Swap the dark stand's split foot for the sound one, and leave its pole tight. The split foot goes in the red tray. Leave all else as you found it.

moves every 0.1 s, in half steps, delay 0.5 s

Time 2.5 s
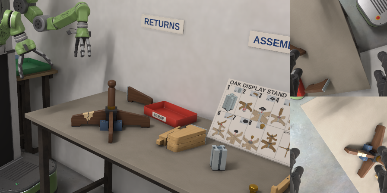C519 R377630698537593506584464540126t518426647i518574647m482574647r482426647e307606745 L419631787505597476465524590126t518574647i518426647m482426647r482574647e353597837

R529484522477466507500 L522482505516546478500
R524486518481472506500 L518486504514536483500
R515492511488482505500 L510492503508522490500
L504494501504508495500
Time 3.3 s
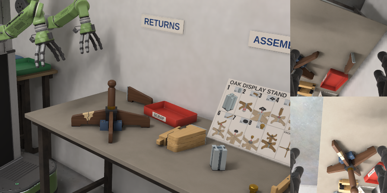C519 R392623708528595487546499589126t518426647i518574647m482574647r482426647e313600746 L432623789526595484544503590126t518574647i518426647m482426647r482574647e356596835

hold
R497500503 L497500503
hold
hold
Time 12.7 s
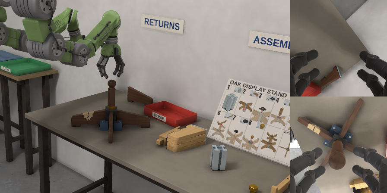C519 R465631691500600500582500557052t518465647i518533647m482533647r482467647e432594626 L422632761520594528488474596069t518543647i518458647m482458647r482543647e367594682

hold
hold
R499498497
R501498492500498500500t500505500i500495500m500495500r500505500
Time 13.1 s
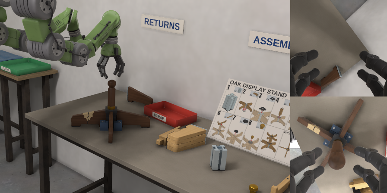C519 R465631691500600500582500557053t518465647i518534647m482534647r482465647e432594626 L422632761520594528488474596069t518543647i518458647m482458647r482543647e367594682

R504498480500496500500
R506504475500496500500t500505500i500495500m500495500r500505500
R507514479500496500500t500505500i500494500m500494500r500506500e502506486
R504524487500494500500t500505500i500494500m500494500r500506500e501508490
R501526492500494500500t500505500i500494500m500494500r500506500
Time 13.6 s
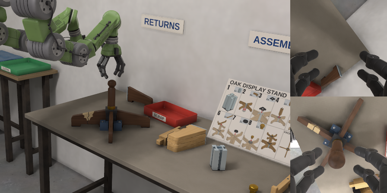C519 R466631691500600500582500557053t518465647i518534647m482534647r482465647e432594626 L422631761520594528488474596069t518543647i518458647m482458647r482543647e367594682

R499526496500494500500t500505500i500494500m500494500r500506500
R499524497500494500500t500505500i500494500m500494500r500506500
R499518497500496500500t500505500i500494500m500494500r500506500
R499508497500496500500t500505500i500494500m500494500r500506500
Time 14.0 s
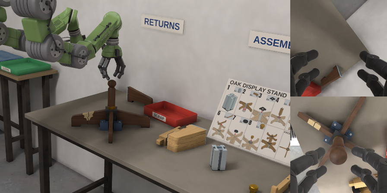C519 R467633687500600500580500560039t518472647i518528647m482528647r482472647e432596623 L422631761520594528488474596069t518543647i518458647m482457647r482543647e367594682

R499500497500494500500t500505500i500494500m500499500r500501500
R499500496500494500500t500505500i500499500
R499500497502494501500t500508497i500487495m500486495r500514495
R499500497502494501500t500514493i500477489m500475489r500525489 L501498498
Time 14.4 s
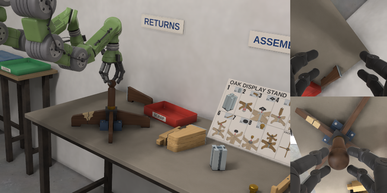C519 R467639687500600500577500563028t518478647i518522647m482522647r482478647e431598622 L422631761520594528488474596069t518543647i518458647m482457647r482543647e367594682

R499500497500496500500t500517492i500472486m500471487r500528487
R499498497500496500500t500513494i500477489m500476489r500524489
R499498496500472500500
R499498496500432500500t499512495i500480491
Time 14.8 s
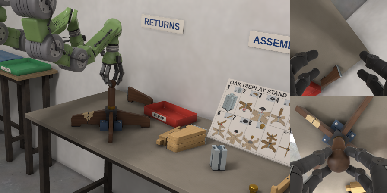C519 R467640687500600500575500566019t518482647i518518648m482520647r482480647e431598622 L422631761520594528488474596069t518543647i518458647m482457647r482543647e367594682

R499498497500406500500r500525489
R499498497500398500500t499513494i500478490m500475489r500526488
R499498496500396500500t499515493i500475488m500472487r500529486
R499498496500396500500t499517492i500472486m500469484r500532484
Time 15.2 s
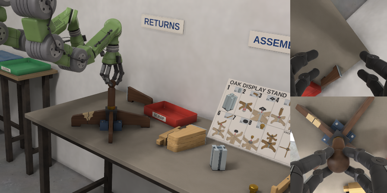C519 R467640687500600500573500569013t519485645i518514646m482517646r482482646e431598622 L422631761520594528488474596069t518543647i518458647m482457647r482543647e367594682

R501498498500396500500t499518491i500471485m500468483r500533483
R501498498500396500500
R499498497500396500500i500473485
R501498498500396500500i500472485m500469484
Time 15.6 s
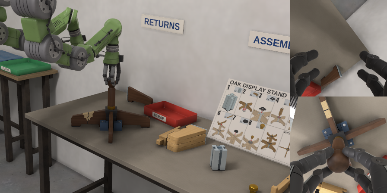C519 R467640687500600500519500598012t519486645i518514646m482517646r482482646e431596621 L422631761520594528488474596069t518543647i518458647m482457647r482543647e367594682

R501498498500396500500
R501500498500396500500
R501500498500398500500
R500498500500396500500
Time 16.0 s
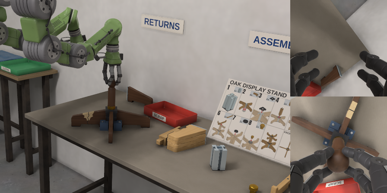C519 R467640687500600500436500577010t520487645i518513645m482516646r482482646e430593621 L422631761520594528488474596069t518543647i518458647m482457647r482543647e367594682

R498500499500396500500
R498500499500396500500
R498500499500396500500
R498498499500396500500
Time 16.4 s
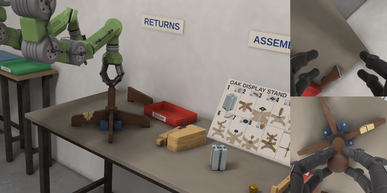C519 R467640687500600500402500520009t520488644i518513645m482516646r482482646e430591620 L422631761520594528488474596069t518543647i518458647m482457647r482543647e367594682

R498500499500396500500
R498500499500398500500
R498498499500398500500
R496498499500396500500
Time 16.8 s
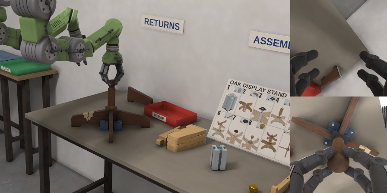C519 R467640687500600500417500445009t520488644i518513645m482516646r482482646e430588620 L422631761520594528488474596069t518543647i518458647m482457647r482543647e367594682

R497500497500396500500
R497500497500396500500
R497500497500396500500
R497500497500396500500
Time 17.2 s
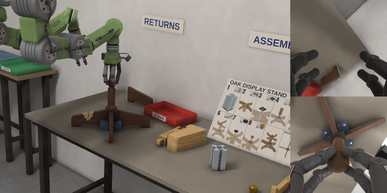C519 R467639687500600500479500402009t520488644i518513645m482516646r482482646e430585620 L422631761520594528488474596069t518543647i518458647m482457647r482543647e367594682

R497500497499396502500
R499500497499396502500
R499500497500420500500
R497500497500462500500
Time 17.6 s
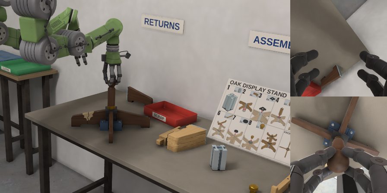C519 R467639687500600500562500422009t520488644i518513645m482516646r482482646e430580619 L422631761520594528488474596069t518543647i518458647m482457647r482543647e367594682

R497500497500490500500t499513494i500476487m500473486r500529486
Rt499515493i500474486m500471485r500531485
Rt498516492i500472484m500469483r500532483
Rt499515493i500473486m500470485r500531485
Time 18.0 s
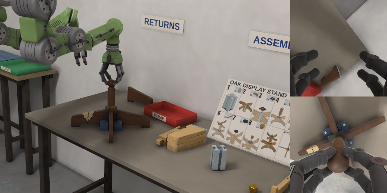C519 R467639687500600500598500479009t520488644i518513645m482516646r482482646e430578619 L422631761520594528488474596069t518543647i518458647m482457647r482543647e367594682

R499500497500502500500t499507497i500484492m500481491r500521491
R499500496500504500500t499494501i500501499m500498498r500504498
R499500496502506501500t499488502i500511501m500508500r500494500
R499500497500506500500t499487502i500512501m500509500r500493500
R499498497500506500500t498489502i500511502m500508501r500493501
